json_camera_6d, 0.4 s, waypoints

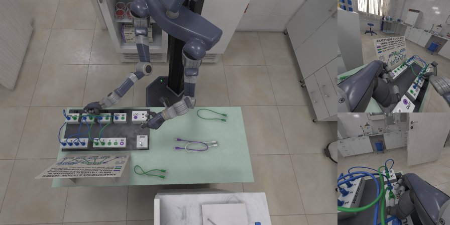R -526 28 1187, -39 80 46, -87 -48 9, 15, tips 17 26 107, 17 68 108, 6 44 74, -10 40 65, -22 40 57. L -143 36 1012, -70 -11 70, 47 -82 34, 14, tips 18 -26 107, 18 -67 108, 7 -43 74, -10 -40 66, -22 -39 60. Base. Camera 1963, 4 -36 -93
{"right": {"position": [-0.526, 0.028, 1.187], "rotation": [-0.287, 0.368, -0.884, -0.875, -0.477, 0.086], "gripper": 0.015, "thumb": [0.017, 0.026, 0.107], "index": [0.017, 0.068, 0.108], "middle": [0.006, 0.044, 0.074], "ring": [-0.010, 0.040, 0.065], "little": [-0.022, 0.040, 0.057]}, "left": {"position": [-0.143, 0.036, 1.012], "rotation": [-0.536, -0.567, -0.625, 0.472, -0.815, 0.335], "gripper": 0.014, "thumb": [0.018, -0.026, 0.107], "index": [0.018, -0.067, 0.108], "middle": [0.007, -0.043, 0.074], "ring": [-0.010, -0.040, 0.066], "little": [-0.022, -0.039, 0.060]}, "base": [0.000, 0.000, 0.000]}

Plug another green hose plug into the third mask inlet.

{"right": {"position": [-0.526, 0.028, 1.187], "rotation": [-0.288, 0.367, -0.884, -0.874, -0.479, 0.086], "gripper": 0.014, "thumb": [0.017, 0.027, 0.106], "index": [0.017, 0.067, 0.108], "middle": [0.006, 0.044, 0.074], "ring": [-0.010, 0.040, 0.066], "little": [-0.021, 0.040, 0.058]}, "left": {"position": [-0.144, 0.036, 1.012], "rotation": [-0.537, -0.567, -0.625, 0.471, -0.816, 0.335], "gripper": 0.014, "thumb": [0.017, -0.026, 0.107], "index": [0.018, -0.067, 0.108], "middle": [0.007, -0.043, 0.074], "ring": [-0.010, -0.041, 0.066], "little": [-0.021, -0.039, 0.060]}, "base": [0.000, 0.000, 0.000]}
